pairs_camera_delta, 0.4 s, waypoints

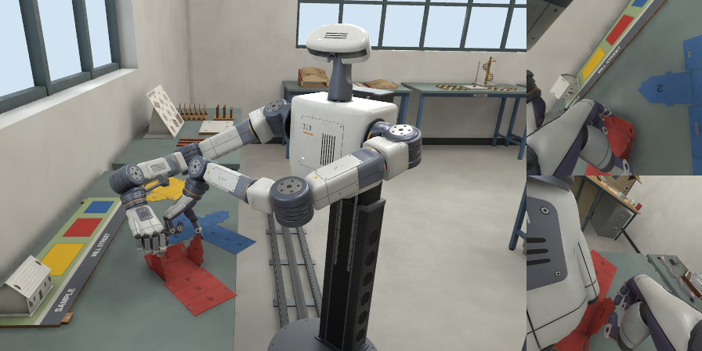R -296 216 1097, 1 95 32, 64 24 -73, 5, tips 17 32 106, 18 61 108, 6 43 74, -10 40 66, -21 39 60. L -241 188 1201, 17 97 17, 98 -18 4, 61, tips 15 5 124, 15 -99 126, 6 -43 75, -10 -40 66, -21 -39 60. Base. Camera 673, 2 -93 -36

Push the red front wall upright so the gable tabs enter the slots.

R: position x=-1 y=+12 z=+6 rotation rx=+0.7 ry=+0.0 rz=+0.0 grip=-5 thumb thumb_x=+1 thumb_y=+5 thumb_z=-1 index index_x=+0 index_y=-4 index_z=+1 ring ring_x=+0 ring_y=+0 ring_z=+0 little little_x=+0 little_y=+0 little_z=+0 | L: position x=-15 y=+16 z=+12 rotation rx=+0.0 ry=+0.1 rz=+0.1 grip=+1 thumb thumb_x=+0 thumb_y=+0 thumb_z=+1 index index_x=+0 index_y=+0 index_z=+0 middle middle_x=+0 middle_y=+0 middle_z=+0 ring ring_x=+0 ring_y=+0 ring_z=+1 little little_x=+0 little_y=+0 little_z=-1 | base forward=+0 left=+0 turn_left=+0.0
